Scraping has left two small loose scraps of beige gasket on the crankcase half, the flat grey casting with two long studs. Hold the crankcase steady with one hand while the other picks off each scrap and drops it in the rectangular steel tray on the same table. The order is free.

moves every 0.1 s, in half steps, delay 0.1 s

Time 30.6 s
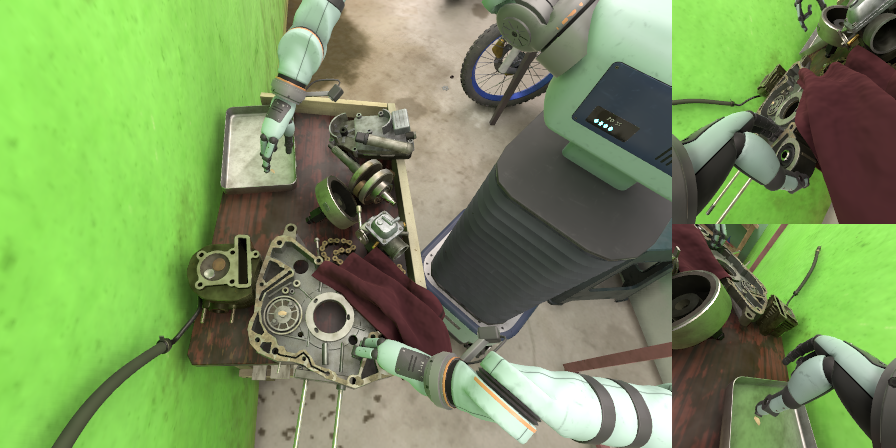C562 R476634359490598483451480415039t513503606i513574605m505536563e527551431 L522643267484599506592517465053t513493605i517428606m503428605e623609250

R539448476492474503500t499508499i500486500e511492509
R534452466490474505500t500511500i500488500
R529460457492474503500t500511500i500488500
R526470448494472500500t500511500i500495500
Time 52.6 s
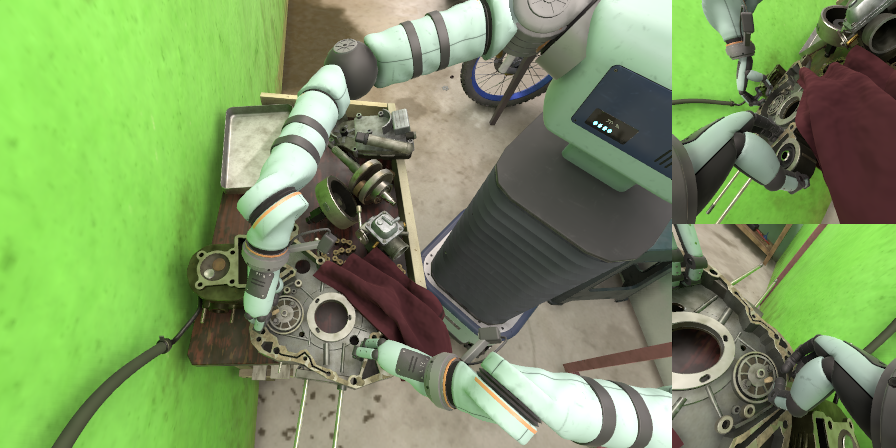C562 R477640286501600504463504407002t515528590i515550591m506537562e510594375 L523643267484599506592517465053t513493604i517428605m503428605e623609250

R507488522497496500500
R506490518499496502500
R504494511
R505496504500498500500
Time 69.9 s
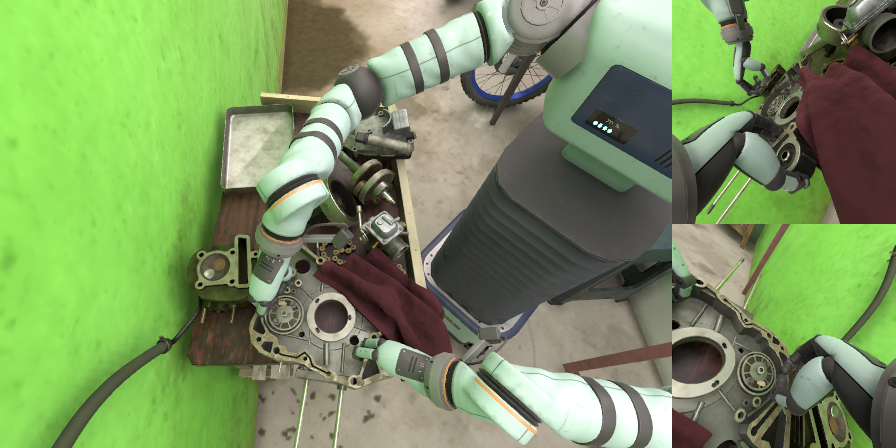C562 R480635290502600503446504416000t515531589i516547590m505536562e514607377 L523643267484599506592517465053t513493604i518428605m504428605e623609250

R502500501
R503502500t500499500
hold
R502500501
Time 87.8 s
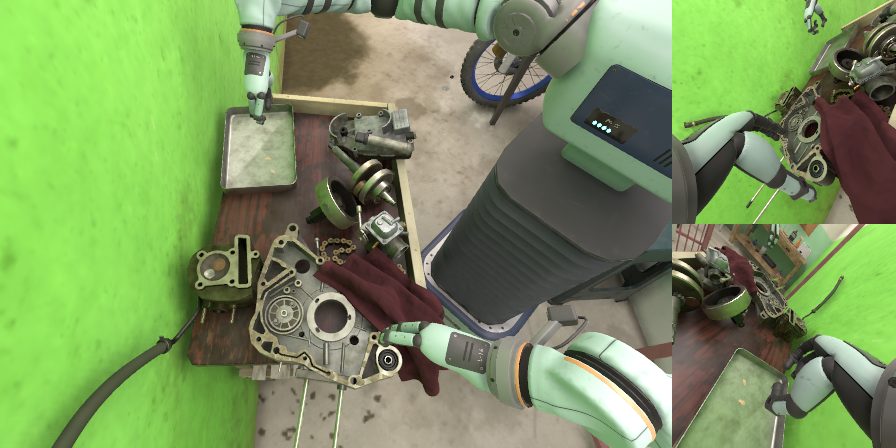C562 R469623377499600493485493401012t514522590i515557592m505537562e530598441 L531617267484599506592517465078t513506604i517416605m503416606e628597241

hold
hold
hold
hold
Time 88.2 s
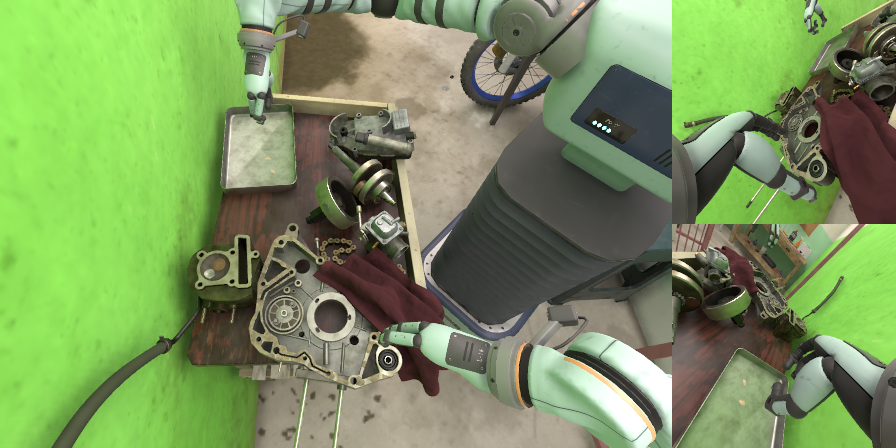C562 R469623377499600493485493401012t514522590i515557592m505537562e530598441 L531617267484599506592517465078t513506604i517416605m503416606e628597241

hold
hold
hold
hold
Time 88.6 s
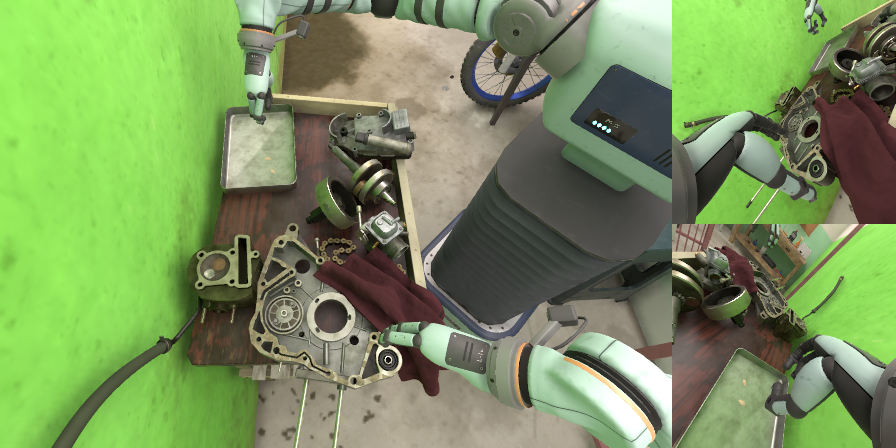C562 R469623377499600493485493401012t514522590i515557592m505537562e530598441 L531617267484599506592517465078t513506604i517416605m503416606e628597241

done
